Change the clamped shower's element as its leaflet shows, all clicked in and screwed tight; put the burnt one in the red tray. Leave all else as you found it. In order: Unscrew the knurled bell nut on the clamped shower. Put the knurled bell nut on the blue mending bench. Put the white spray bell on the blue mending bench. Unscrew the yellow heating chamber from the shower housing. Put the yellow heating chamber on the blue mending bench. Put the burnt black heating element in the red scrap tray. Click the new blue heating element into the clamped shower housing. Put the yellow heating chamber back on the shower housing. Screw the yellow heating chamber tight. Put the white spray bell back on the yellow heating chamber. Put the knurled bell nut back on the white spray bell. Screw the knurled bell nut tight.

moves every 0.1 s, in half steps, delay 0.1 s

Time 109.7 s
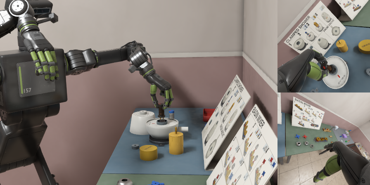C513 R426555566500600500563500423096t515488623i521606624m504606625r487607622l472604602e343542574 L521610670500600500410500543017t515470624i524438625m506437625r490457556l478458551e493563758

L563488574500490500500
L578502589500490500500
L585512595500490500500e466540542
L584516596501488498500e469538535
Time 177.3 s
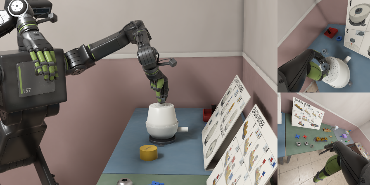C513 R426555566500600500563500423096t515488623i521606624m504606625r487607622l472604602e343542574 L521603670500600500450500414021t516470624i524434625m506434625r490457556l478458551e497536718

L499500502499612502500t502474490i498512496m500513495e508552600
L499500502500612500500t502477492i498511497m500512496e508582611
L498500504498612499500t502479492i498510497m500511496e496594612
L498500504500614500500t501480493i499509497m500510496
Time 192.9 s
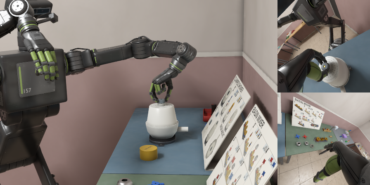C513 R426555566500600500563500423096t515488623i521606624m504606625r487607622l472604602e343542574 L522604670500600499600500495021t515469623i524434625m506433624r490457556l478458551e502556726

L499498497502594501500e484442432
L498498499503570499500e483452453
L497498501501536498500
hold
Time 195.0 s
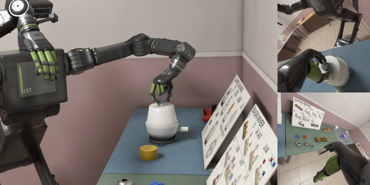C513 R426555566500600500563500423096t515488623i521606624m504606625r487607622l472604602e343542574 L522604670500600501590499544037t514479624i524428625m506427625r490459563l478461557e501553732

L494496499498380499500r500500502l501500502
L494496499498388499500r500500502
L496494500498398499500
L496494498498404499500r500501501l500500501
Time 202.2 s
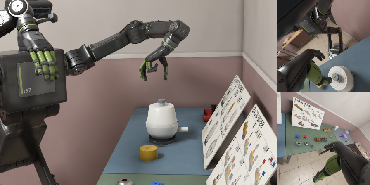C513 R426555566500600500563500423096t515488623i521606624m504606625r487607622l472604602e343542574 L515579674500600500600500502069t515495624i524411626m506411625r490460566l479461560e497537726

L481460509500454500500
L487476505500472500500
L493486501500486500500
L495492502500494500500
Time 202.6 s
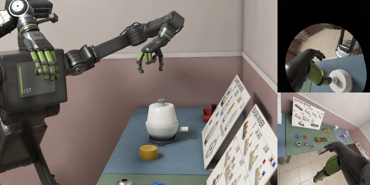C513 R426555566500600500563500423096t515488623i521606624m504606625r487607622l472604602e343542574 L511572675500600500595500532070t515495624i524411626m506411625r490460566l479461560e496541738

hold
L497498501500498500500
hold
L496496500
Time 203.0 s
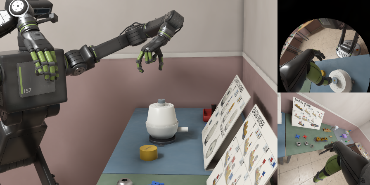C513 R426555566500600500563500423096t515488623i521606624m504606625r487607622l472604602e343542574 L511571676500600500594500534070t515495624i524411626m506411625r490460566l479461560e496541739

L496496500
hold
hold
hold
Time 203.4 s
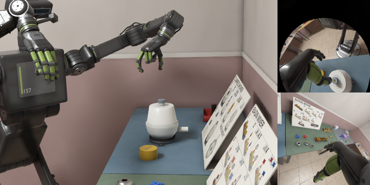C513 R426555566500600500563500423096t515488623i521606624m504606625r487607622l472604602e343542574 L511571676500600500594500534070t515495624i524411626m506411625r490460566l479461560e496541739

hold
L496498500
hold
hold
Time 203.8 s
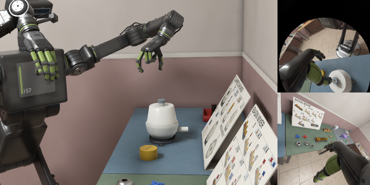C513 R426555566500600500563500423096t515488623i521606624m504606625r487607622l472604602e343542574 L511571676500600500594500534070t515495624i524411626m506411625r490460566l479461560e496541739

hold
hold
hold
hold
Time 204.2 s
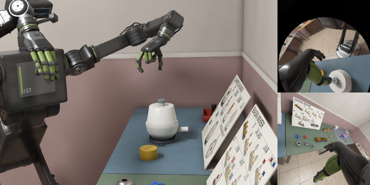C513 R426555566500600500563500423096t515488623i521606624m504606625r487607622l472604602e343542574 L511571676500600500594500534070t515495624i524411626m506411625r490460566l479461560e496542739

done
